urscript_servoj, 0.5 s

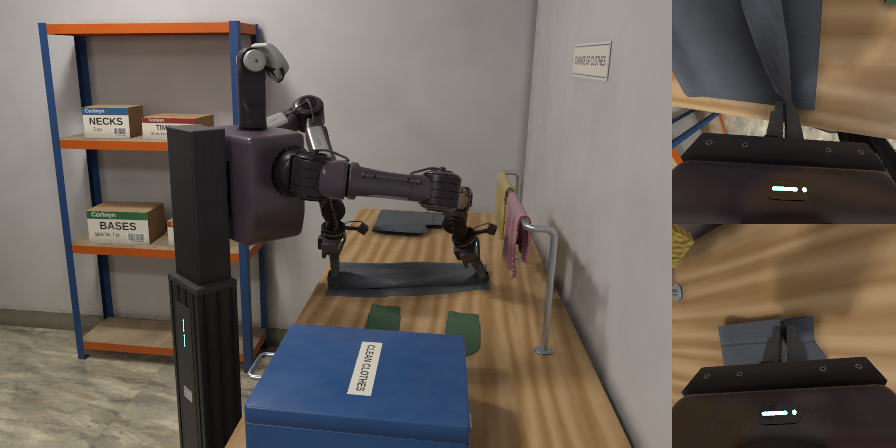R joints 82 42 -99 76 -52 -25 -7, 673 -275 48, 51 -12 -85, -71 -61 -34, 7. L joints 112 -10 -117 116 -65 3 160, 308 -24 66, 16 14 -98, -77 -60 -21, 2. Torso joints 687. Base. Camera -783 -1361 674, 61 75 -26, 77 -63 0
servoj([1.4348, 0.7301, -1.7291, 1.3347, -0.9006, -0.4435, -0.1224]) # right
rq_move(239) # right
servoj([1.9617, -0.1771, -2.0411, 2.0263, -1.1361, 0.0597, 2.7891]) # left
rq_move(249) # left
set_torso([0.687])
set_base([0.000, 0.000, 0.0000])

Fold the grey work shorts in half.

servoj([1.3978, 0.7748, -1.7349, 1.3696, -0.7925, -0.4556, -0.1293]) # right
rq_move(238) # right
servoj([1.8501, -0.2428, -2.0666, 1.9623, -1.1969, -0.0310, 2.7910]) # left
rq_move(253) # left
set_base([0.000, 0.000, -0.0002])
